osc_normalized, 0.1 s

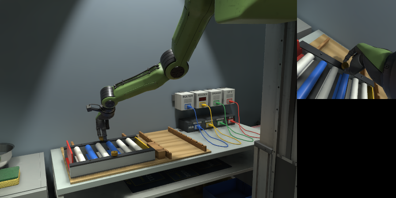R 380 -575 79, 0 0 -100, 14 -99 0, 7, tips 7 32 125, 22 64 126, 7 45 70, -10 41 62. Base. Camera 439 504 437, -24 -95 -18, -97 25 -3

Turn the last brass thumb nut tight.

[0.000, 0.000, 0.000, 0.000, 0.000, 0.000, 1.00, 0.012, -0.001, 0.000, -0.007, 0.001, 0.000, 0.000, 0.000, 0.000, 0.000, 0.000, 0.000, 0.000, 0.000, 0.000]
